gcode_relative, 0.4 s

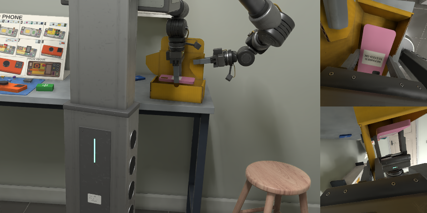R 444 -201 152, -9 98 -20, -100 -9 0, 8. L 380 -138 89, 5 -8 -100, -100 -8 -4, 71. Base. Camera -1236 -452 495, 92 22 -31, 25 -97 5

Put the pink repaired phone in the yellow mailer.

T1 G91 G1 X0.0 Y0.0 Z0.0 A0.0 B0.0 C0.0 S0.2
T2 G91 G1 X1.6 Y0.1 Z-55.4 A-0.3 B0.9 C-1.3 S62.9
